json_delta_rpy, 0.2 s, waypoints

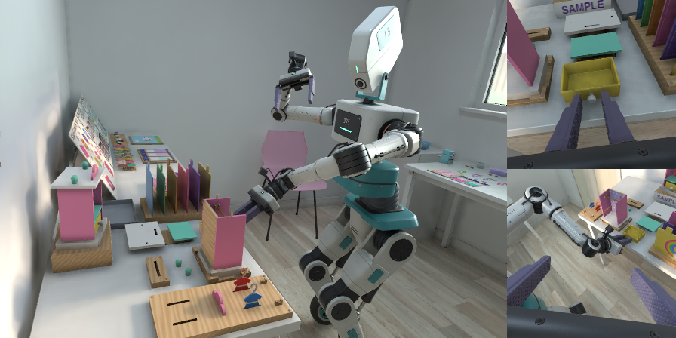R 346 -81 1178, 23 73 -64, 77 -54 -35, 128. L 604 188 789, 79 18 -59, 22 -97 0, 30. Base. Camera 784 1212 1305, -22 -93 -29, -98 20 9

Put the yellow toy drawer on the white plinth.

{"right": {"position": {"x": -0.3, "y": -0.9, "z": -0.4}}, "left": {"position": {"x": 5.3, "y": 0.8, "z": -12.0}, "rotation": {"roll": 0.1, "pitch": 0.0, "yaw": -0.5}, "grip": 0.00}, "base": {"forward": -0.4, "left": 0.0, "turn_left": 0.0}}
